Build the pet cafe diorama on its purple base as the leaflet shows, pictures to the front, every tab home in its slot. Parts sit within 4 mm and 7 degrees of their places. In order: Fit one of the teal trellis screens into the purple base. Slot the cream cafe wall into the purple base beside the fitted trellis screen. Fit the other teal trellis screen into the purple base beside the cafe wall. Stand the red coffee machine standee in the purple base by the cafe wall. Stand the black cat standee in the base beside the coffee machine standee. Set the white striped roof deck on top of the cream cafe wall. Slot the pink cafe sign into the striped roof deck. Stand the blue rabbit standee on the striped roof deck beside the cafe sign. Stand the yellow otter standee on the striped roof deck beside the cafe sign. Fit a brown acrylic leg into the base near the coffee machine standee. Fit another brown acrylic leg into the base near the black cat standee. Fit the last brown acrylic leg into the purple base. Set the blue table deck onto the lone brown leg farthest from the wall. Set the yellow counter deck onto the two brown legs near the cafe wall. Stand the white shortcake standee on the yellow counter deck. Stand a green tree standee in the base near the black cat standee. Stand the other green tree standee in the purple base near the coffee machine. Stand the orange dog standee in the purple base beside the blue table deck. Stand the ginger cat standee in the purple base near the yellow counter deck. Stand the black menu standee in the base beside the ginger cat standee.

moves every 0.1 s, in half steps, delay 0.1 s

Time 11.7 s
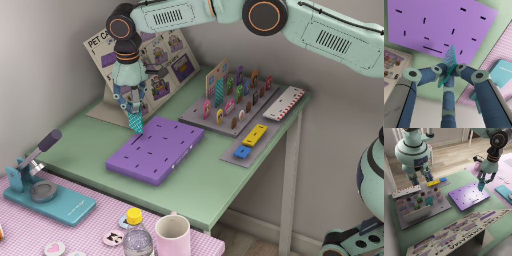C535 R455709573501600501438501422000t500491646i505505645m495505645e540632555

R465532454500476500500
R475542469499486502500
R488540484
R495532495
R500518500500500500500
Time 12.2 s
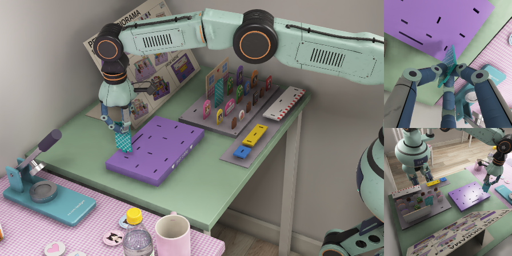C535 R448718564500600501451501413000t500491646i505505645m495505645e534647550

R499508502
R499500502
hold
hold
hold
R501502504501502498500
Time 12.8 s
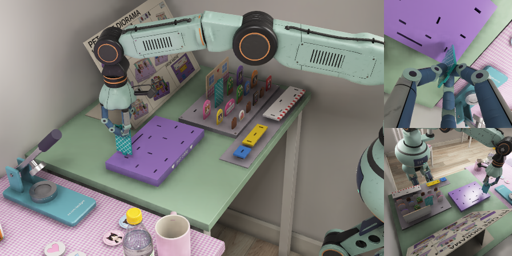C535 R448720564500600501451501413000t500491646i505505645m495505645e534648550

R500506508501504496500
R500508506501502496500
R499510502
R501508498
R501510498
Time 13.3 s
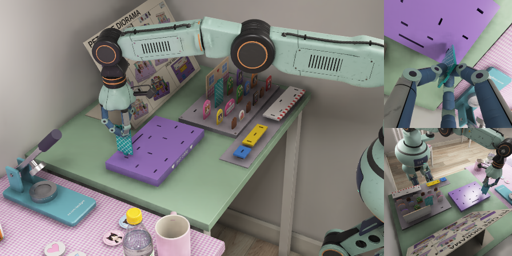C535 R448721565502600502450502413000t500491646i505505645m495505645e533654551

R500508500
R500510500
R500512500
R500514500
R500510500
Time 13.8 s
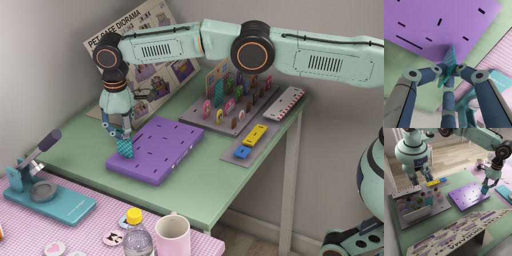C535 R448724565502600502450503413000t500491646i505505645m495505645e533654551

hold
Rt500521486
hold
Rt500517491i481487485m519488486
R500500500t500506497i493495496m507496496
R500498500t500499500i501500500m499500500
Rt500497500i503502500m497501500
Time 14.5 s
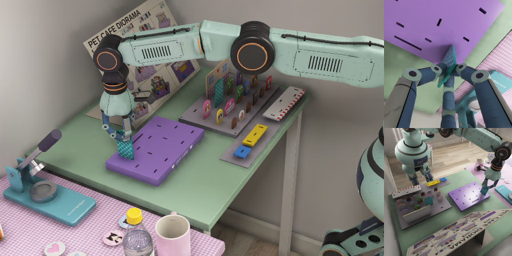C535 R448725565502600502450503413001t500490646i506505646m494505645e533654551

R500498500t500496500i504502500m496502500
R500490500t500485499i513507500m488506500
R500476500t500485500i513506501m487506501
R501460502500502500500t500491500
R506448510500504500500t500499501
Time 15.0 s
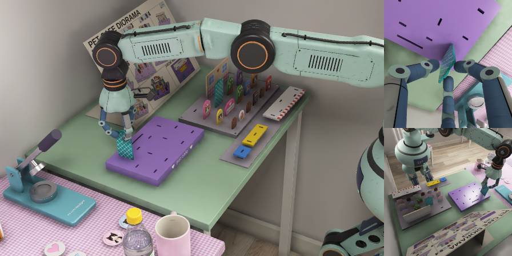C535 R448721565502600502450502413029t500474646i518511646m482511646e533654551

R519442530500514500500i503501500
R536442553500526500500
R550454569500534500500
R556470577500536500500
R556482579500536500500
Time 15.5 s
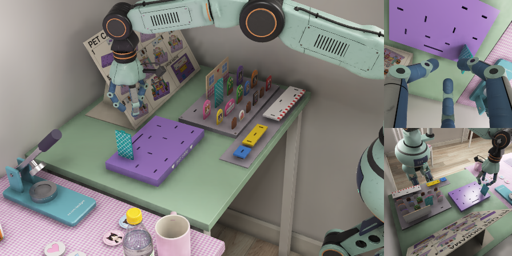C535 R457708577502600501433502426033t500475647i522513647m479512646e538636556

R554490576500536500500
R553494574500536500500
R553498574500536500500
R552502571500536500500
R550504569501536498500
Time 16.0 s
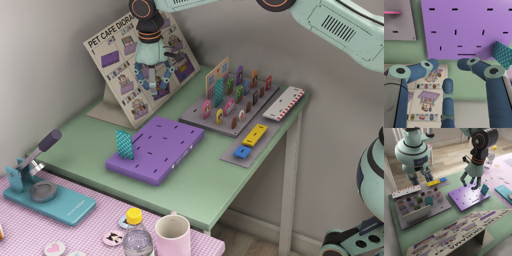C535 R471706597502600500412502452033t500475647i522513647m479512646e548622565

R550504569501536498500
R548506568500536500500
R549506567500536500500
R548508568500536500500
R548510568500536500500
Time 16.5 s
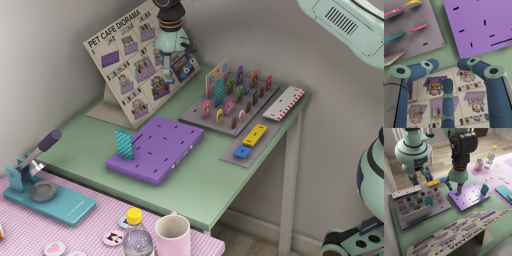C535 R485707616502600500401502485033t500475647i522513647m479512646e555618573

R550512569500536500500
R552514569500536500500
R552514571502536501500
R553516574502536501500
R555518574500536500500
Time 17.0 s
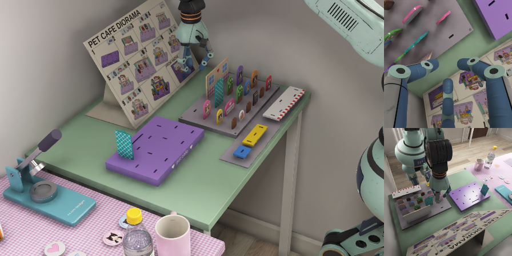C535 R499711635501600500402501518033t500475647i522513647m479512646e560617582

R556522579500536500500
R556524579500534500500
R552530571502530501500
R547536564502526501500
R529540541
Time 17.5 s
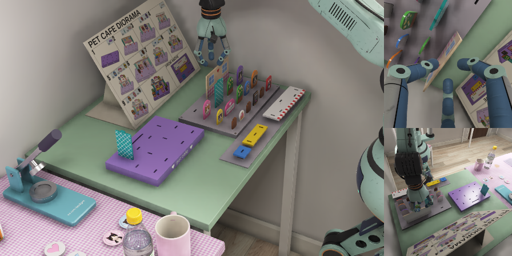C535 R513718655501600499412501548033t500475647i522513647m479512646e566622593

R513542520500504500500
R503536505
R502526501
R500514500
R500506500
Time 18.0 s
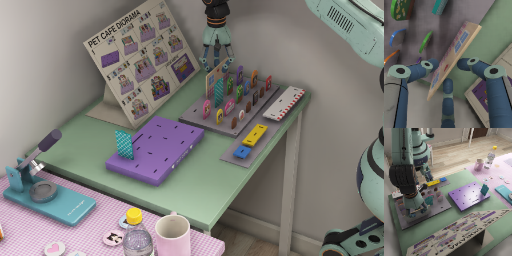C535 R516727659501600499414501551033t500475647i522513647m479512646e566628598

hold
hold
R499500498t500506500i496497500m504498500
R499502498
Rt500506500i496498500m504498500
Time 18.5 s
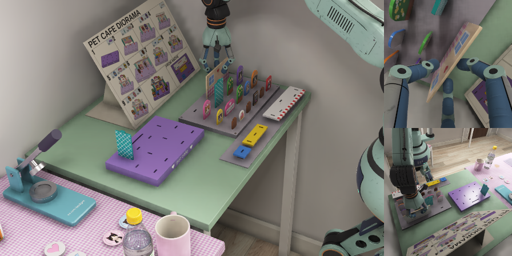C535 R516727659501600499414501551029t500478647i520511647m480511646e566628598

Rt500506500i495498500m504498500
Rt500506500i495498500m504498500
Rt500506500i495497500m504497500
Rt500506500i495497500m504497500
Rt500506500i495497500m504497500
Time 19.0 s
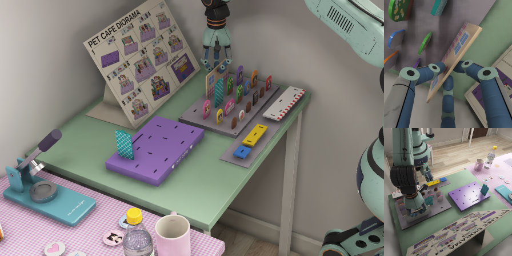C535 R516727659501600499414501551014t500487647i514508647m486508647e566628598

Rt500506500i495497500m504498500
Rt500501499i499499499m505497499
Rm505497499
Rm505496499
Rt500506497i495496497m504497497
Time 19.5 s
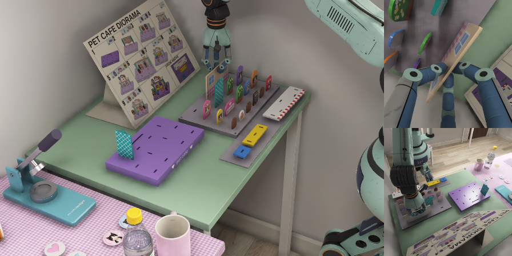C535 R516727659501600499414501551007t500489647i511507647m491506647e566628598

Rt500516492i484490490m514491490
Rt500523486i475485482m523486481
Rt500525484i476484481m523484480
Ri478484482m522483481
Ri479484483
R500498500t500523485
R500490500
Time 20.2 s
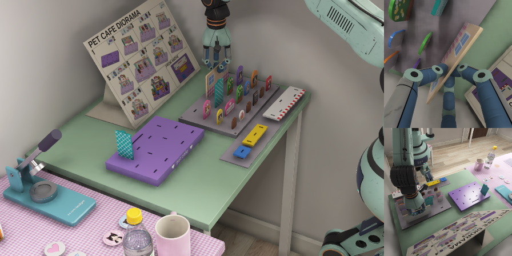C535 R516727659501600499414501551000t500492646i505506644m495506645e566628598

R499480498
R492468492
R484462481i480483483m521482482
R466462458
R446464438
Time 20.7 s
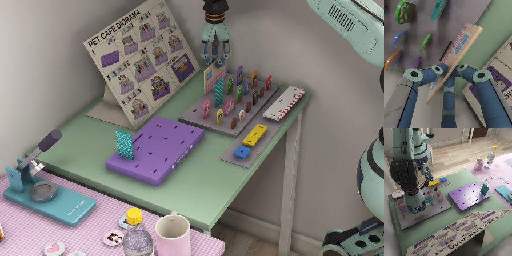C535 R514721657501600499414501551000t500492646i505505644m495505645e566625596

R436470427
R435476425i477485480m523485480
R435482423
R433484423
R431486424
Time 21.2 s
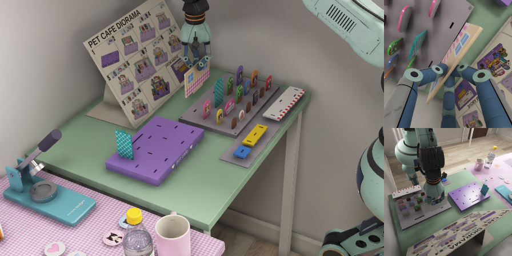C535 R498714638501600500414501551000t500492646i505506644m495506645e560621585

R432488422m523484480
R432490422500498500500
R432492420
R432494420
R432494422
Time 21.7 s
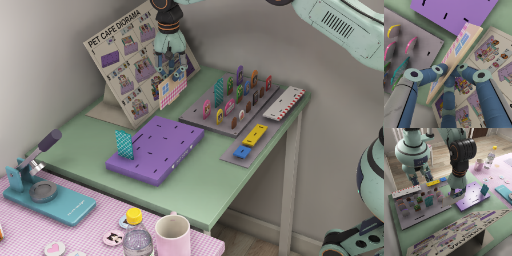C535 R480711617501600500414501551000t500492646i505506644m495506645e552624575

R432496422
R432500422
R433506423
R438514430
R454526449498498501500
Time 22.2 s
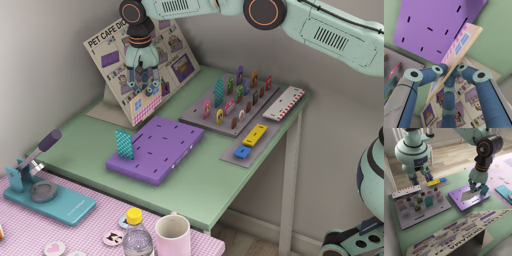C535 R461710596501600500414501551000t500492646i505506644m495506645e541636566

R470538465
R486538484
R495532497
R499518502
hold
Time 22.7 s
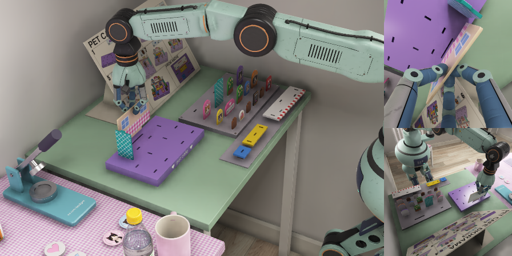C535 R454719587501600499413501550000t500492646i505506644m495506645e536649563

R500500500
hold
hold
R502500499501500498500
R503504497499500496500
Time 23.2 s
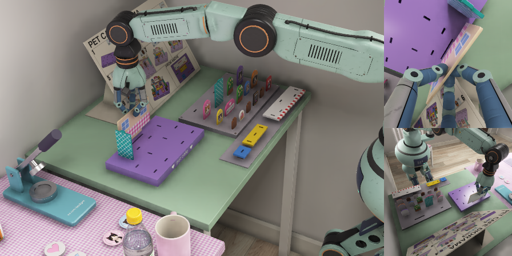C535 R454720587501600499413501550000t500492646i505506644m495506645e536649563

R501508498
R500510500
R500508500
R502508501
R500508500
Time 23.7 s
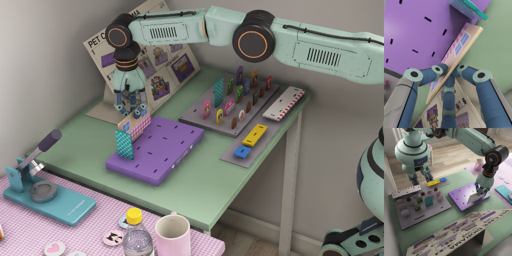C535 R454722587503600499413503550000t500492646i505506644m495506645e536653563

R500510500
R500514500
R500514500
R500510500
hold
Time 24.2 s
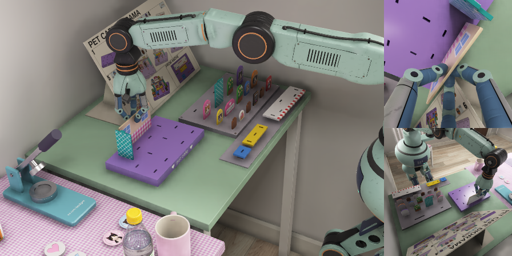C535 R454725587503600499413503550000t500492646i505506644m495506645e536654563

R500502500
hold
Rt500518490i482488487m518488486
Rt500506497i494496496m507496496
R500500500t500499500i501500500m499500500
Rt500497500i503501500m497501500
R500500500t500495500i504502500m496502500
R500490500t500485499i512506501m488506501
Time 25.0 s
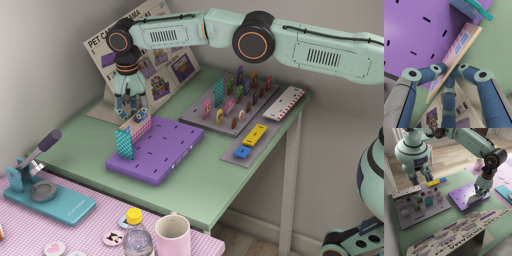C535 R454725587503600499413503550005t500488647i507507645m493507645e536653563

R499476502t500485499i513506501m487506501
R505462503t500490500m489504501
R515452506500504500500t500498500i506502501
R540450515500514500500
R566456526500524500500t500501500
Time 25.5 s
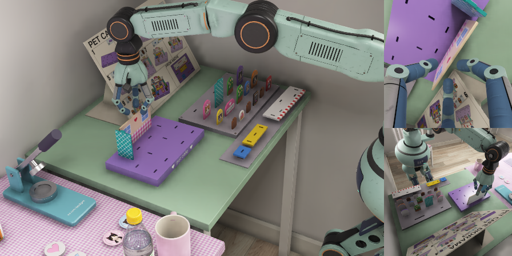C535 R457716588502600499414503552033t500474646i521513646m479512646e537647563

R582466536500532500500
R584480541500536500500
R583490545500536500500
R580496548500536500500
R576500549501536498500
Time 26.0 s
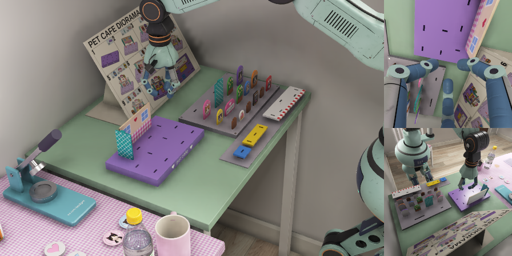C535 R478710599501600498434502575033t500475646i521513646m479512646e551618566

R572502548501536498500
R570506549500536500500
R571508552500536500500
R571510554501536498500
R570512556501534498500
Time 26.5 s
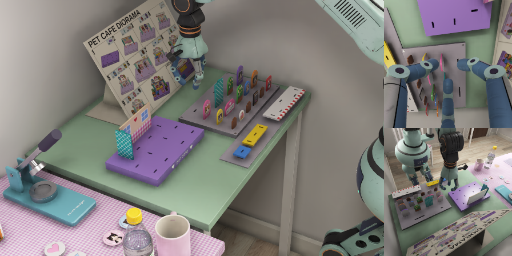C535 R498711612500600498464502593033t500475646i521513646m479512646e562608571

R571518562502536501500
R569522568502536501500
R557530565500530500500
R546538562501524498500
R528544543501514498500
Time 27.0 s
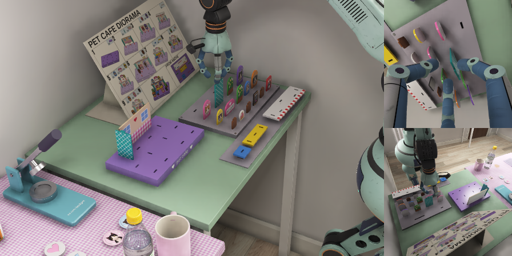C535 R517718631500600499496501600033t500475646i521513646m479512646e569607581

R509544519
R501538504
R498530499502500501500
R500516500
hold
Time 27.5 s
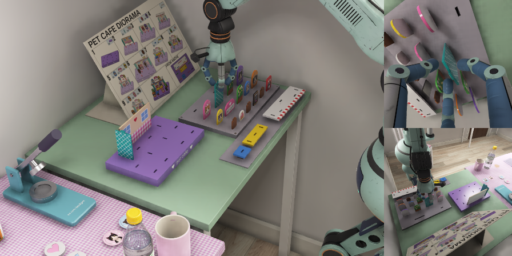C535 R518727633500600499498501600033t500475646i521513646m479512646e567612584

R500500500
hold
Rt500504500i497498500m504498500
R498500499
R496500501t500504500i496497500m504498500
Rt500504500i496497500m504497500
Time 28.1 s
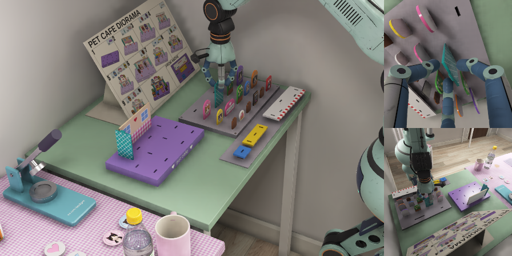C535 R518727633500600499498501600028t500478646i519512646m481511646e567612584

R498502499t500504500i496498500m504497500
Rt500504500i496498500m504497500
Rt500504500i496498500m504498500
Rt500504500i496498500m504498500
Rt500504500i496497500m504498500
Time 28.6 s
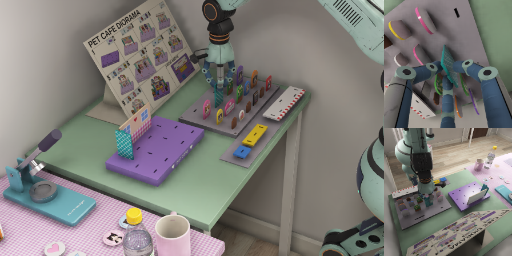C535 R517727633500600499498501600015t500484646i514508647m487507647e566612584

Rt500504500i496497500m504498500
Rt500504500i496497500m504497500
Rt500504500i499500500m505497500
Rt500505500m501500499
Rt500505500i500500499m500501499
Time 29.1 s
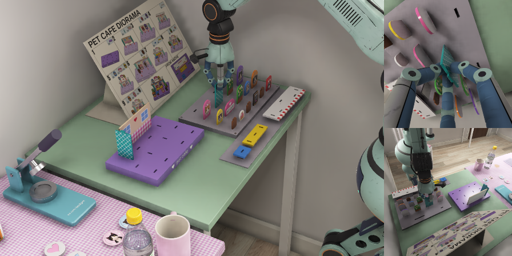C535 R517727633500600499498501600006t500489647i511506647m491504647e566612584

Rt500501500i497498499m502499499
Rt500507495i487492492m513493493
Rt500515490i477486484m523487485
Rt500522485i471483476m528485477
Rt500521486m527487479
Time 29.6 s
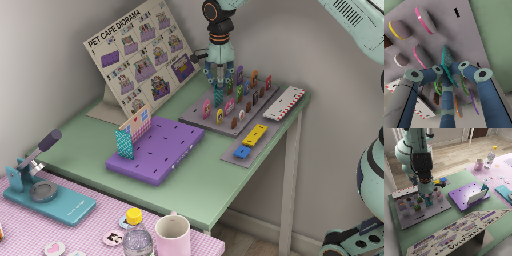C535 R517727633500600499498501600001t500492646i510506646m494502646e566612584

R500498500i473484478m527486478
R500490500
R500480500
R496464499500498500500
R488452497500492500500
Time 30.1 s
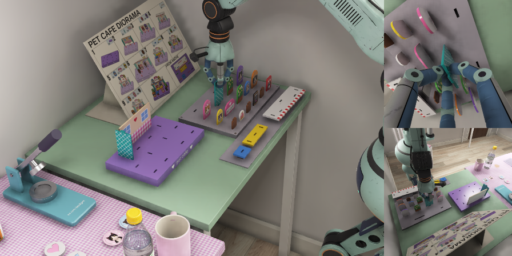C535 R517725633500600499498501600000t500493645i509505646m495502645e567611584

R479450494500480500500
R470456490500468500500
R463464484500462500500
R461474482501462498500
R462480480501462498500
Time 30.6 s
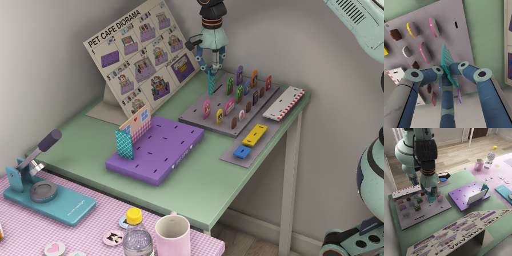C535 R511713631500600499477501597000t500493645i509505646m495502645e567608580

R463482476498462499500
R465484476498462499500
R467486477500462500500
R468490473500462500500
R468490473499464502500
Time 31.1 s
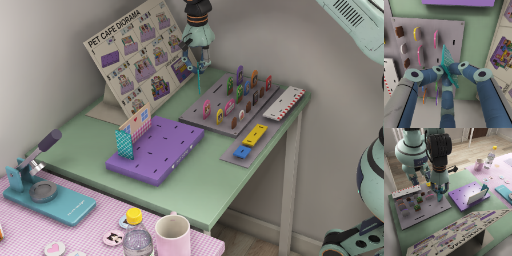C535 R501709625501600499444501583000t500493645i509505646m495502645e563610577

R468492471500462500500
R470494472500462500500
R469496469500462500500
R469496469500462500500
R471498468500462500500
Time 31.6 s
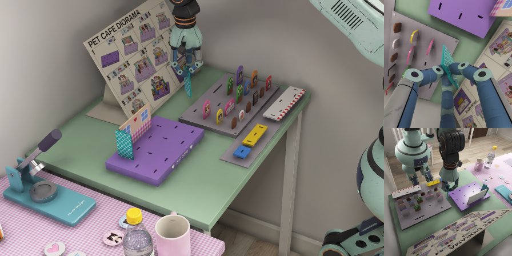C535 R492707617501600500418501558000t500493645i509505646m495502645e560612574

R471500468500462500500
R470502465500462500500
R470506463500462500500
R471510461500462500500
R473516462500462500500
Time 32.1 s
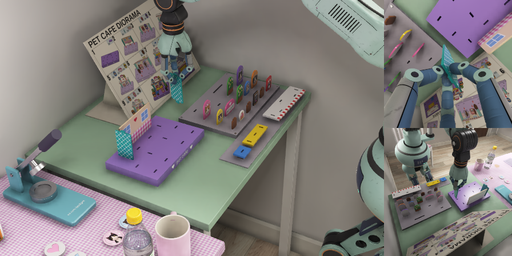C535 R484707608502600500403502525000t500493645i509505646m495502645e556614570

R469528467500466500500
R467540477499470502500
R464540495499482502500
R466536510
R471528515
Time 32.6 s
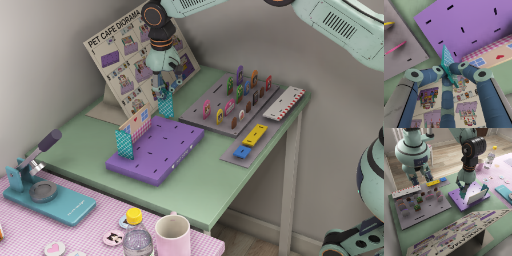C535 R476715601501600500400501497000t500493645i509505646m495502645e550621568

R478522515500500500500
R487512509
hold
R500500500
hold
